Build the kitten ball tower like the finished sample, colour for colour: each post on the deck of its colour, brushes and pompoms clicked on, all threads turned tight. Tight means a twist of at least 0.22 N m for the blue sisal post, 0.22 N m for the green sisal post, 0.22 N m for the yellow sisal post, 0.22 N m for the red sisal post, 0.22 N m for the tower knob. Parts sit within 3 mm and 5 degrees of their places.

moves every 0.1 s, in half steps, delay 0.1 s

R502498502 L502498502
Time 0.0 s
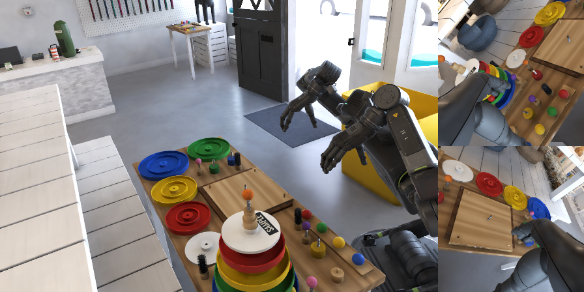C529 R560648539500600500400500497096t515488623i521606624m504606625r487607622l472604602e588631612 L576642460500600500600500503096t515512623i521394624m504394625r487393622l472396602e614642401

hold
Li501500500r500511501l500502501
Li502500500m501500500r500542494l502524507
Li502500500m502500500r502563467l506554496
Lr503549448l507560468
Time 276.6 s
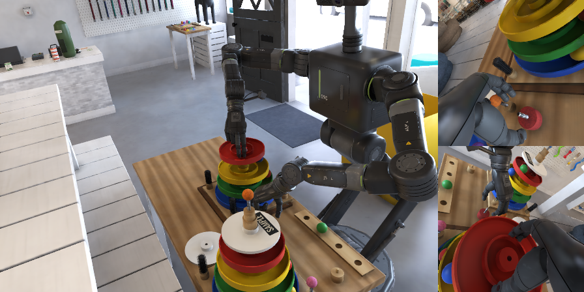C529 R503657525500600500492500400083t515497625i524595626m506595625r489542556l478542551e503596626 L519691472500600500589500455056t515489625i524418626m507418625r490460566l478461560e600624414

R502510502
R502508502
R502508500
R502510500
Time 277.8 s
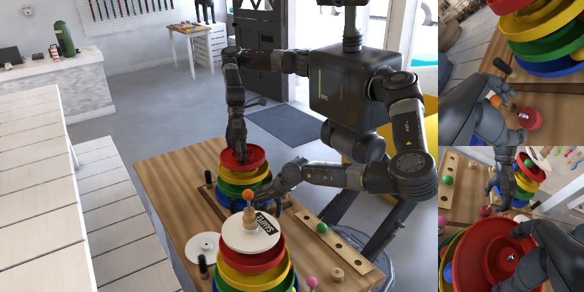C529 R503664525500600500492500400083t515497625i524595626m506595625r489542556l478542551e503599626 L519691472500600500589500455056t515489625i524418626m507418625r490460566l478461560e600624414

Rt500499500i500501500m500501500r500499500 L500524502
Rt500499500r500499500 L502534502
R502496502500498502500t500499500i500502500m500502500 L504542499
R502494502t500499500i500502500m500502500 L502542500
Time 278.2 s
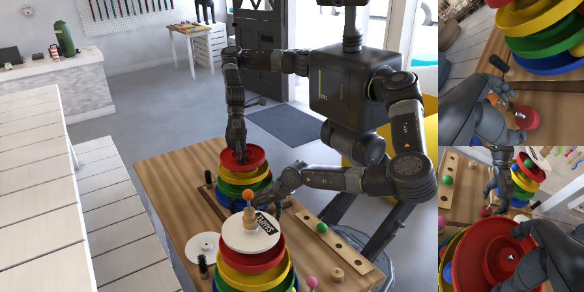C529 R503663525500600500492500400088t515494624i524597625m506597625r490542556l478542551e503599626 L519697472500600500589500455056t515489625i524418626m507418625r490460566l478461560e600627416

R502484500t500496499i500506500m500506500r500500501l500500501 L502542500
R502474500m500506500r500500503l500498503 L500538502
R502464502500502500500r500499503l501497504 L502530500
R502464502r500499507l501499503e503482504 L502518500
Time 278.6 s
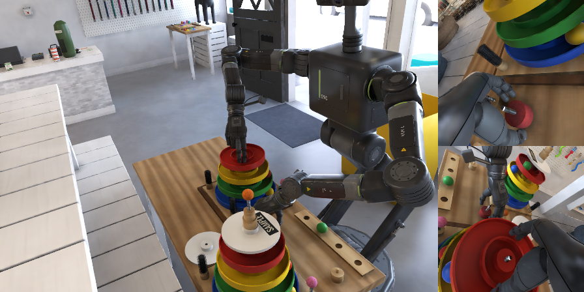C529 R503660525499600500493500400096t515491624i524603625m506603626r490542558l478541553e503597626 L519706472500600500589500455056t515489625i524418626m507418625r490460566l478461560e599631417

R502474500r500499505l501500502e502482500 L502508502
Ri500501500r500500504l500500502
Rr500500502
R502502502r500500502l500500502
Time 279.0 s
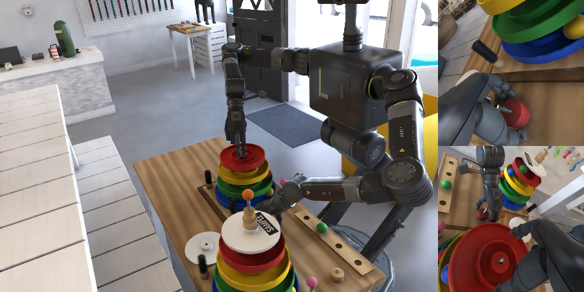C529 R503656525499600500492500400096t515490623i524603625m506604625r490540564l478540556e503595626 L519708472500600500589500455056t515489625i524418626m507418625r490460566l478461560e599631418

Rr500500502
Rl501500502
hold
L502496498
Rl500499501
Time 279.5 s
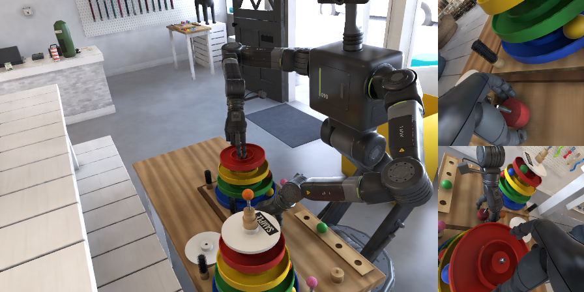C529 R503656525499600500492500400096t515490623i524604625m506604625r490540566l479540559e503595626 L519708472500600500589500455056t515489625i524418626m507418625r490460566l478461560e599631418

hold
hold
L502498502500498500500t500495500i499505500m500505500
L502498502500496500500
L502498500500496500500t500495500i500505500m500505500
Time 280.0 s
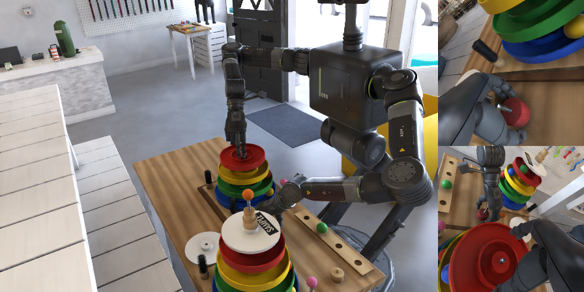C529 R503656525499600500492500400096t515490623i524604625m506604625r490540566l478539560e503595626 L519707472500600500590500456051t515487625i524420626m507420625r490460566l478461560e600631418

L502498500500496500500t500496500i500505500m500505500
L502498500500496502500t500496500i500505500m500505500
L502498502500496502500t500496500i500506500m500505500
Lt500501500i500503500m500502500
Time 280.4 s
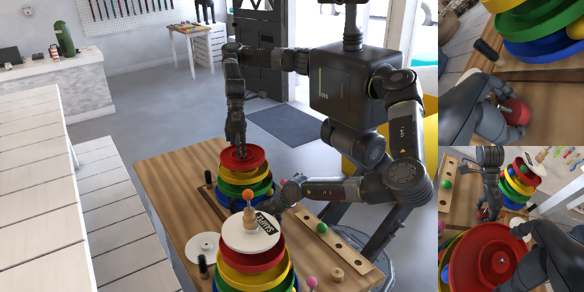C529 R503656525499600500492500400096t515490623i524604625m506604625r490540566l478539560e503595626 L519707472500600500591500458041t515482625i524426626m507426626r490460566l478461560e600632418

L500498500t501489498i500505499m500504498r500500499l501499499
Lt502477495i499509498m499509497r500500497l501500497
Lt503469492i498513497m499513496l501500497
Lt502472492i498514496r500500497l501500497
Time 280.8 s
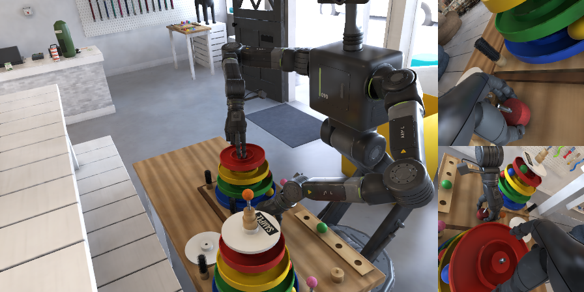C529 R503656525499600500492500400096t515490623i524604625m506604625r490540566l478539560e503595626 L519708472500600500591500459037t515480624i524428626m506428625r490460564l479461558e600632418

R497492505t500509501i500494500m500495500 L502488502500498500500t502472492i498516496m500514496r500500497l501500497
R486484515500498500500t500514501i500489500m500489500 L502472502500494500500r500500497
R459480534500496500500t500514501i500488500m500488500 L500442502500488500500r500500497l500500498
R430484560500494500500t500511500i500489500m500488500 L500410502500482500500
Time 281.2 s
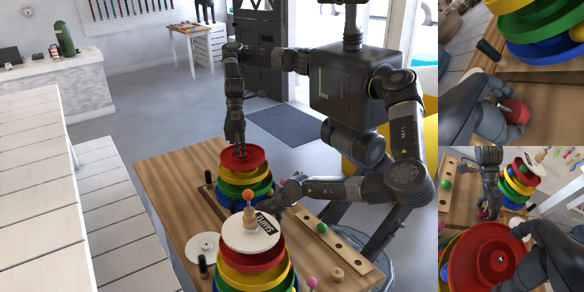C529 R501654527499600500493500400079t515501625i524594625m506596625r490540566l478539560e505595629 L519704472500600500592500462036t515479624i524428625m506429625r490460561l479461555e601631417

R407490578500494500500t500511500i500488500m500488500 L497384507500476500500r500499497l500499498
R394498588500492500500t500505500i500490500m500489500 L497372515500470500500e486462490
R394512586500492500500t500504500i500495500m500495500 L494372525500468498500e467460498
R403528581500492500500t500499500i500499500 L490378534500468498500r499499499l500499499e448464507
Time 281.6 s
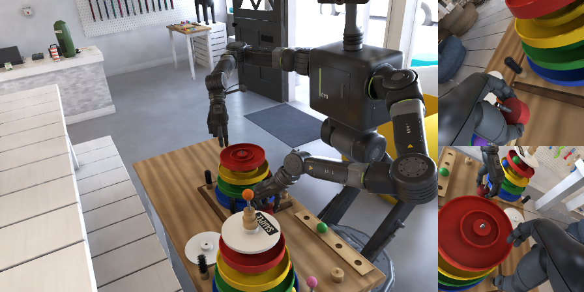C529 R481653543500600500498500400054t515512625i524580625m506581626r490540566l478539560e510598638 L518681474499600500598501479036t515479624i524428625m506429625r491459558l479460553e599624415

R426538560500492500500t500508499i499496500m500497499r500500499l501500499 L483384552500470500500e427470522
R459542534t499500500i500499500m500498500r500499500l501500500 L478396569500470500500e405476538
R486532513500496502500t500505500i500497500m500496500r500500499 L473408586500470500500r500499499l500499499e386476557
R499518504t500499500i500501500m500501500r500500501 L469422599500468500500e374472578
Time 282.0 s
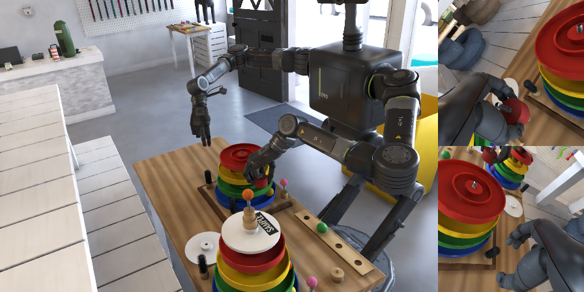C529 R468661553501600500502500400049t515515624i524578625m506579625r490540566l479539559e510601638 L514659485500600500600500501036t515479624i524428625m506429625r490459557l478459552e582618422

R502502500m500501500r500501500 L467438608498468500500e373472596
L464450614498468498500e380474613
Rt500499500 L464468612500470498500e398464618
L465488610500470500500e416462617
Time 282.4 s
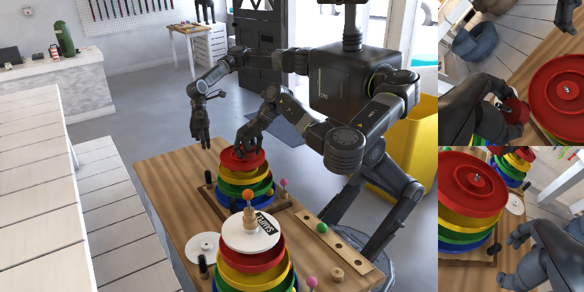C529 R468663554500600500503500400049t515515624i523579625m506579625r490541566l479539560e510601638 L507647508501600500597500523036t515479624i524428625m506429625r490458556l478458551e558612444

L475512584500474502500e444484594
L488528547500482502500e472508558
L498528513500490502500
L502516498
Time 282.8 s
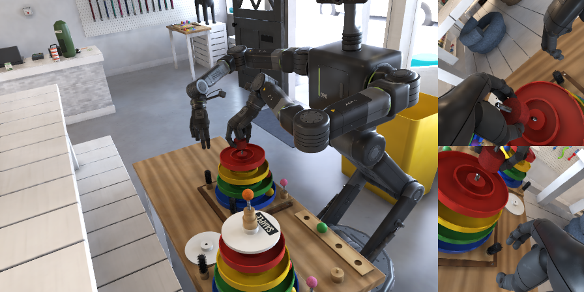C529 R468663554500600500502500400049t515515624i523579625m506579625r490541566l479539560e510601638 L502649522500600499593500537036t515479624i524428625m506429625r490458556l478458551e550610456

hold
hold
L504498501
hold
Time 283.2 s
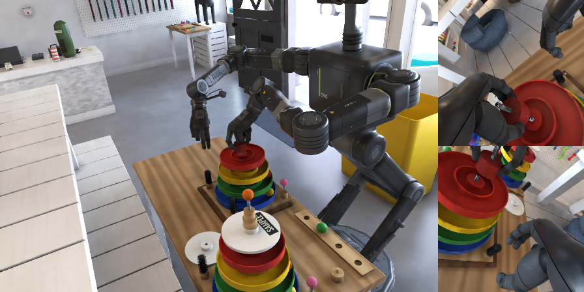C529 R468663553500600500503500400049t515515624i523579625m506579625r490541566l479539560e510601638 L502652522500600499592500539036t515479624i524428625m506429625r490458556l478458551e550612457

L505500503
L505500507
L508502509
L508502511
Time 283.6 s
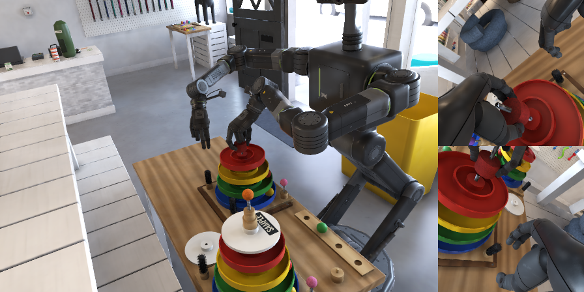C529 R468663554500600500502500400049t515515624i523579625m506579625r490541566l479539560e510601638 L502652523500600500592500539036t515479624i524428625m506429625r490458556l478458551e550612458

L508502509
L506500509
L505502507
L505506503
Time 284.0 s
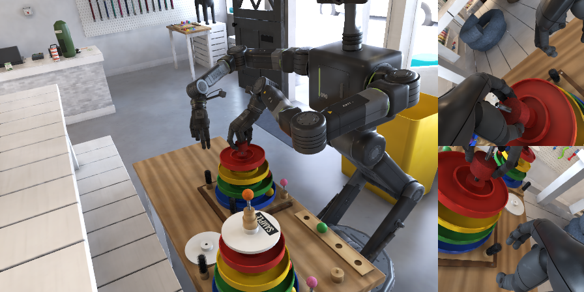C529 R468663554500600500502500400049t515515624i523579625m506579625r490541566l479539560e510601638 L503653525500600499592500539036t515479624i524428625m506429625r490458556l478458551e549613460

L504510499
L502510500
L502510500
L502508500
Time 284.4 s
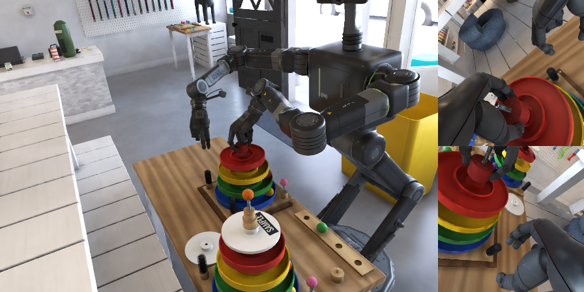C529 R468663553500600500502500400049t515515624i523579625m506579625r490541566l479539560e510601638 L503655526500600499592500539036t515479624i524428625m506429625r490458556l478458551e549614460

L504510499
L504510499
hold
hold
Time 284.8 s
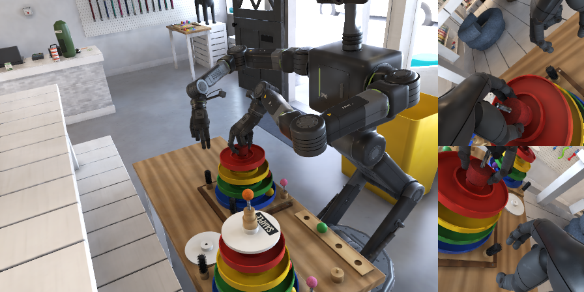C529 R468663553500600500503500400049t515515624i523579625m506579625r490541566l479539560e510601638 L503657526500600500592501539036t515479624i524428625m506428625r490458556l478458551e550615460

hold
L502502500500518500500t502473492r500499499
L502502500500538500500t501475493i498514497m500513496
L502500500500564498500t502477494m500512496e522488445
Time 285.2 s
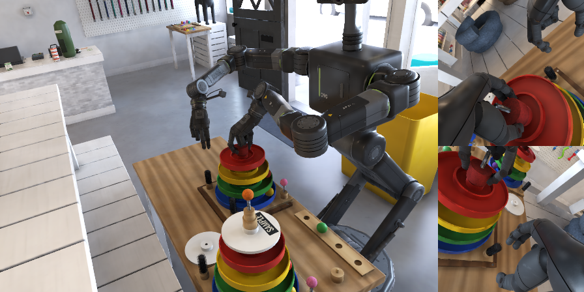C529 R468663554500600500502500400049t515515624i523579625m506579625r490541566l479539560e510601638 L503657526499600499596501528036t514479624i524428625m506428625r490457556l478458551e551615457

L502502500500586498500i499513497m500511496
L502502500502604500500t502478494i499512497
L502500500502608500500t502478495m500510497e537486436
L502500500502602500500i498511498e526474455
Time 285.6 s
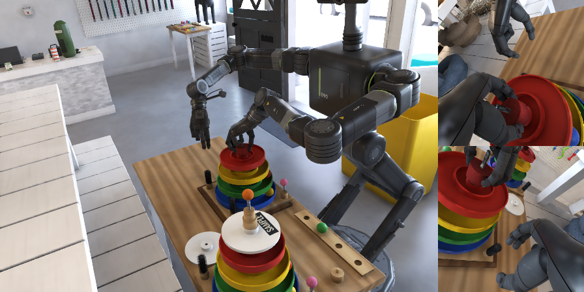C529 R468663553500600500502500400049t515515624i523579625m506579625r490541566l479539560e510601638 L503657526500600500593500463036t514480624i524429625m506429625r490457556l478458551e558613444

L502500500500596500500t502479495
L502500500502592502500
L502500500502590502500
L500500498502588500500
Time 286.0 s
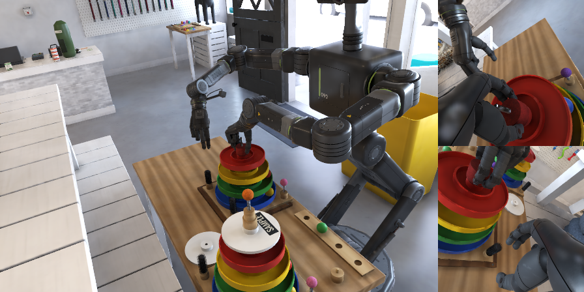C529 R468663554500600500502500400049t515515624i523579625m506579625r490541566l479539560e510601638 L503657526500600500552500415036t514480624i524429625m506429625r490457556l478458551e559610441

L500500500500592500500
L500500500500598500500e467514555
L502500500500606500500m501508498
L500500500502610500500e455494588
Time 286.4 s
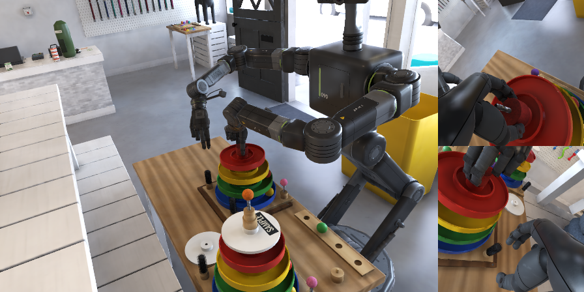C529 R468663554500600500502500400049t515515624i523579625m506579625r490541566l479539560e510601638 L503657526500600499498499400036t516480624i524429625m506429625r490457556l478458551e556613447

L502500502502610500500e453478598
L502500502500604500500e458466603
L502500502500588500500
L502500500500564500500
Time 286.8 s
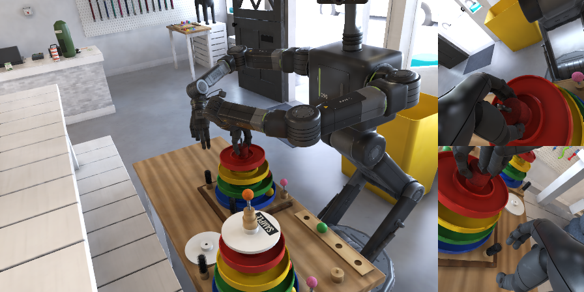C529 R468663553500600500502500400049t515515624i523579625m506579625r490541566l479539560e510601638 L503657526500600500431500427036t516480624i524429626m507429625r490457556l478458551e547610465

L502500500500538502500
hold
hold
hold
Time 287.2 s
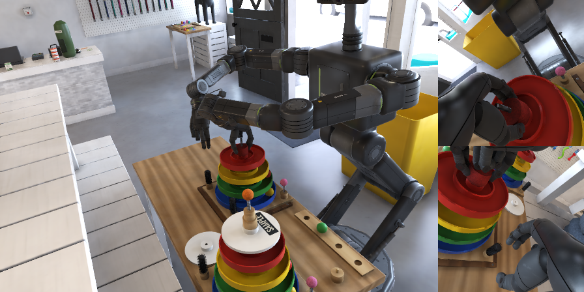C529 R468663553500600500502500400049t515515624i523579625m506579625r490541566l479539560e510601638 L503657526500600500417500445036t516480624i524429626m507429625r490457556l478458551e544608474

hold
L502498500t498479495
hold
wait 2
L502500502500498500500t500484497i499508498m500507498
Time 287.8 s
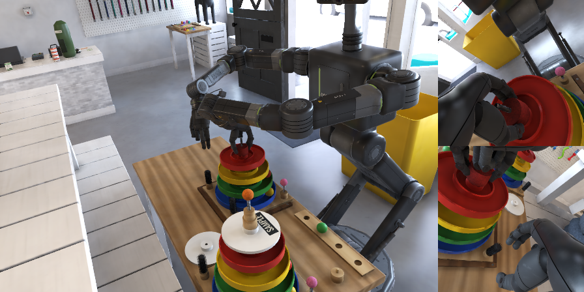C529 R468663553500600500502500400049t515515624i523579625m506579625r490541566l479539560e510601638 L503657526500600500417500445036t515480624i524429626m507429625r490457556l478458551e544608474

L500500502500494500500t500495499i500503499m500502499e500492500
L500500502500480500500t500501500i500499500m500499500e503486483
L500500500500460502500t500501500i499499500m500499500
L502500500500430502500t500501500i499498500m500498500
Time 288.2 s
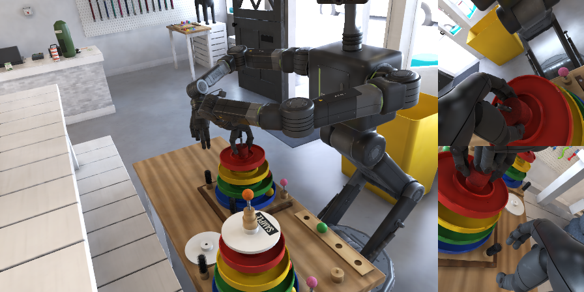C529 R468663554500600500502500400049t515515624i523579625m506579625r490541566l479539560e510601638 L503658526500600500425500434040t515482624i524426626m507427625r490457556l478458551e545607470

L502498498500404500500t500502500i499498500m500498500
L503496495502388500500t500505500i500495500m500494500r500501501l500501501
L504494497502382502500t500504500i500496500m500495500r500501502
L506494499502392502500t500501500r500500505l501502505e542474419
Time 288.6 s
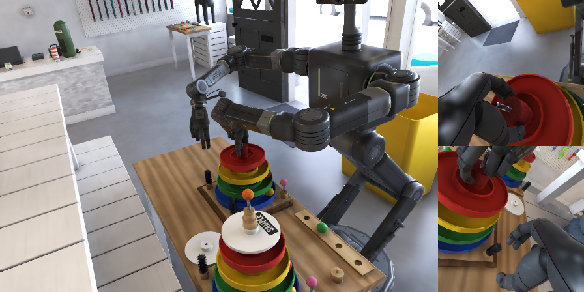C529 R468663553500600500502500400049t515515624i523579625m506579625r490541566l479539560e510601638 L502658526500600499478499402047t515485624i524423626m507423625r490458556l478459551e550608455

L504496501502406502500r500501504l500501503
L502496502502414502500r500501507l501501505
L502498502502420500500l500501504
L504496499502424500500r500501504l501501504e506466491
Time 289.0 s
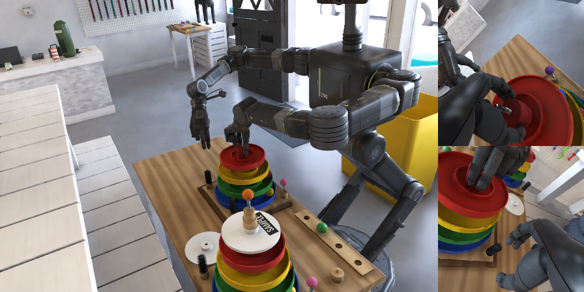C529 R468663554500600500502500400049t515515624i523579625m506579625r490541566l479539560e510601638 L503658526500600500549500413049t515485624i524421625m507421625r490459564l479461557e558599441

L504498499500424500500r500500502e502508498
L504498497500418500500e495526507
L502496498500412500500
L500496500500406500500
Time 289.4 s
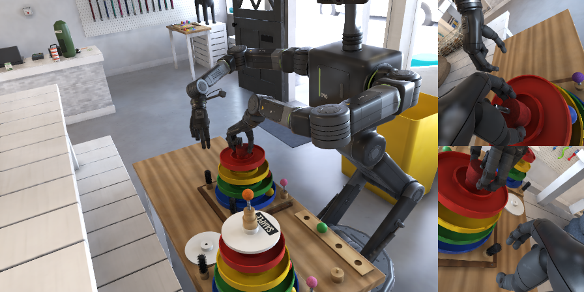C529 R468663553500600500502500400049t515515624i523579625m506579625r490541566l479539560e510601638 L503658526500600500588499452049t515485624i524421625m507421625r490459566l479461560e558601442

L500498502500396500500
L500498500500384500500e454506582
L502498500498382500500
L502496498498392500500
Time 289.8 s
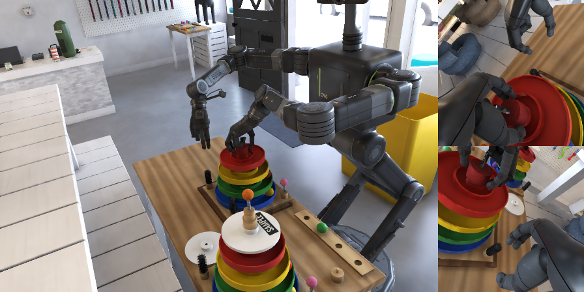C529 R468663554500600500502500400049t515515624i523579625m506579625r490541566l479539560e510601638 L503658526501600501599499517049t515485624i524421625m507421625r490459566l479461560e552602451

L504498499498416500500
L504498497498442500500
L504498497498470498500
hold
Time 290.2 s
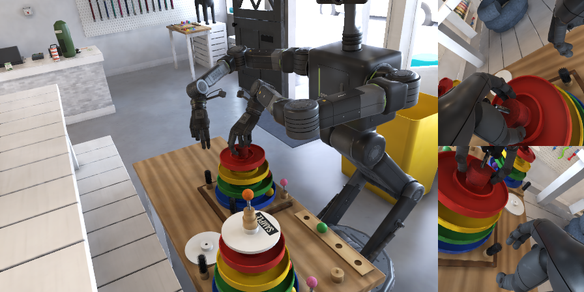C529 R468663554500600500502500400049t515515624i523579625m506579625r490541566l479539560e510601638 L503657526500600500576500564049t515485624i524421625m507421625r490459566l479461560e546605465

hold
L504498499
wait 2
L504500499
Le500496500
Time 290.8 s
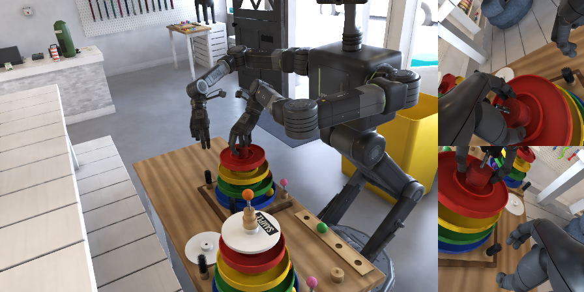C529 R468663553500600500502500400049t515515624i523579625m506579625r490541566l479539560e510601638 L503657526501600500575500566049t515485624i524421625m507421625r490459566l479461560e546605467

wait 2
L504498497
Li500501500m499501500
Lt500495500i500505500m499505500
L502498500500502502500
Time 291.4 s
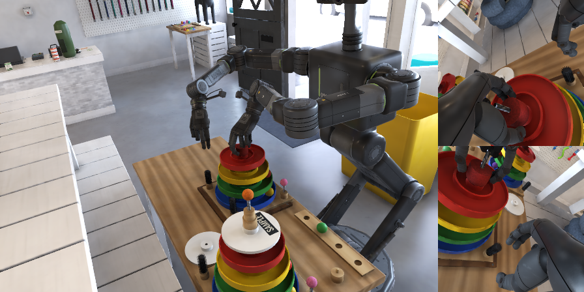C529 R468663554500600500502500400049t515515624i523579625m506579625r490541566l479539560e510601638 L503658526501600500575500566048t515485624i524422626m506422625r490459566l479461560e546605467

L502498500500504502500t500495500i500505500m500505500
L502498500500506500500t500496500i500505500m500505500
L504498499500514500500t500501500i500501500m500501500
L504498499500528500500t500493499i499504499m500503499r500500499l500499499
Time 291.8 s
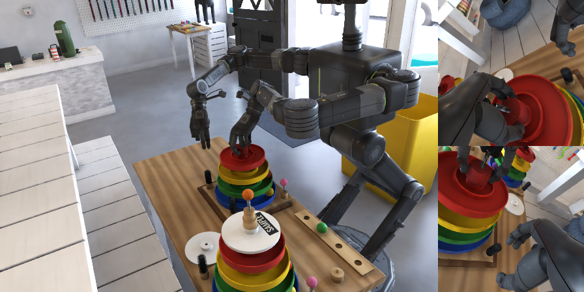C529 R468663553500600500502500400049t515515624i523579625m506579625r490541566l479539560e510601638 L503658526500600500577500563039t515481624i524427626m506427626r490459566l479461560e546605466

L504498499500552500500t501485497i499507498m500506497r500500497l500500498
L502496498500578500500t501480496i499510498m500509497l501500497e523482437
L502496498502596500500r500500497l501500497
L502496498502604500500t501481495i499510498m500510497r500500497e540488419
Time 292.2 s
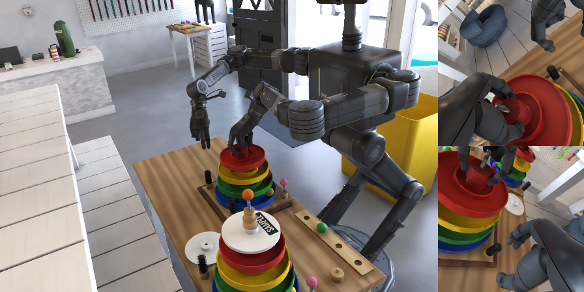C529 R468663554500600500502500400049t515515624i523579625m506579625r490541566l479539560e510601638 L503658526500600499594500534036t516479624i524428625m506428625r490459564l479461557e549603458

L502496498502606500500r500500497l500500498
L502496498500608502500t500481495i499510498r500500497l500500498e538486440
L502496498502600502500r500500497l500499498e526462463
L502496498502586500500e513444483
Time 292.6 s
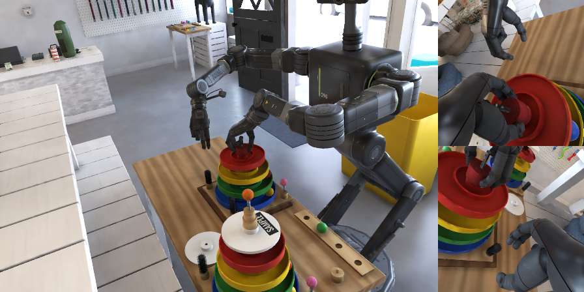C529 R468663553500600500502500400049t515515624i523579625m506579625r490541566l479539560e510601638 L503658525500600499589499454036t516478624i524428625m506428625r491460560l479461554e558598442

L500494498502576500500r499499498l500499498
L500494500502570500500
L500494498502570500500
L500494498502574500500r500499499l500499499e490544514
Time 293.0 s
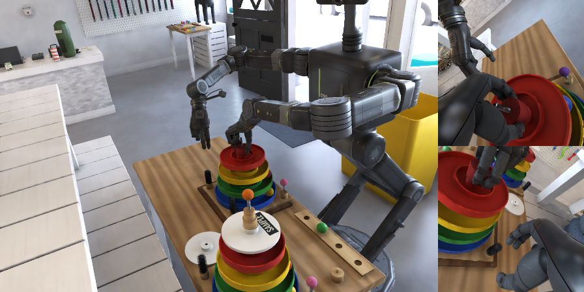C529 R468663554500600500502500400049t515515624i523579625m506579625r490541566l479539560e510602638 L503658525500600499552500415036t516479624i524428625m506428625r490459557l479460552e558598441

L500494500500580500500
L500496500500592500500
L502496500500602500500t499481496r500499499
L502494500500608498500e453518590
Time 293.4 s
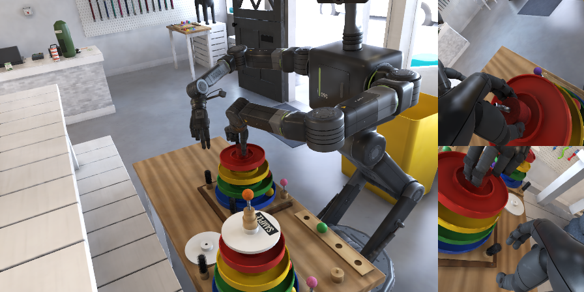C529 R468663553500600500502500400049t515515624i523579625m506579625r490541566l479539560e510601638 L503658525499600500496500400036t517479624i524428625m506428625r490458557l478459551e553607449

L502494500500608498500
L502494500500604498500
L502494500500592498500e468488605
L504494499500572500500
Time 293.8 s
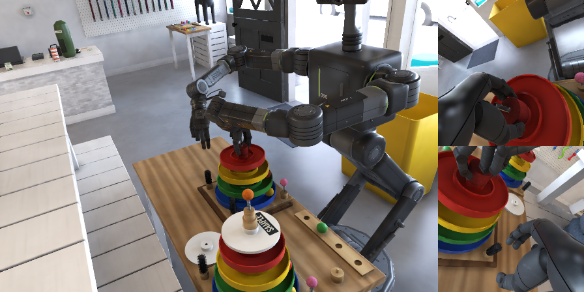C529 R468663554500600500502500400049t515515624i523579625m506579625r490541566l479539560e510601638 L503658525500600500430500429036t516478624i524428625m506428625r490457556l478459551e545607469

L504494499500548500500t498481495
hold
hold
hold
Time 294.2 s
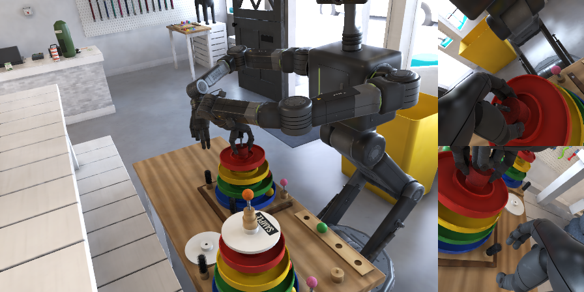C529 R468663553500600500502500400049t515515624i523579625m506579625r490541566l479539560e510601638 L503658525500600501413500451036t516478624i524428625m506428625r490457556l478459551e544606476

Lt499489498i499506499m500506499
L502494502500496500500t500498500i500501500m500501500
L502494502500480500500t500501500i500499500m500499500
L504496499500462500500t500501500i500499500m500499500
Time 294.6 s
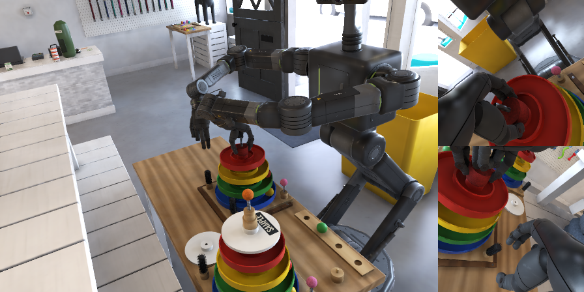C529 R468663553500600500502500400049t515515624i523579625m506579625r490541566l479539560e510601638 L503658525500600500414500449038t516480625i525427626m506427626r490457556l478459551e544606476

L504496499500436500500t500501500i500498500m500498500e516504434
L504498497500412500500t500502500i500498500m500498500
L504498497500396500500t500504500i499496500m500496500r500501502l500501501e538502396
L504500497500388500500r500501504l501503503
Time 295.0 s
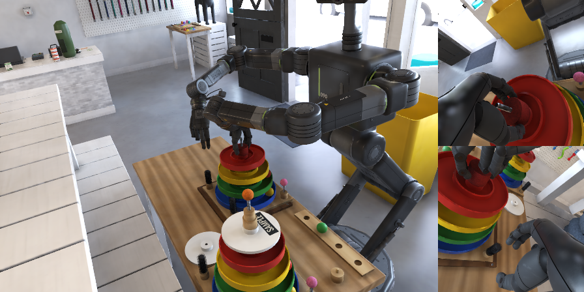C529 R468663553500600500502500400049t515515624i523579625m506579625r490541566l479539560e510601638 L503657525500600499456499410045t515483625i524423626m506423626r490458557l478459551e549607458

L504498499500386500500r500503505l501502505e546478408
L504496501502390502500r500501506e540450428
L504496501502404502500l500500502
L504498499502418502500r500499503l500500502e518428476
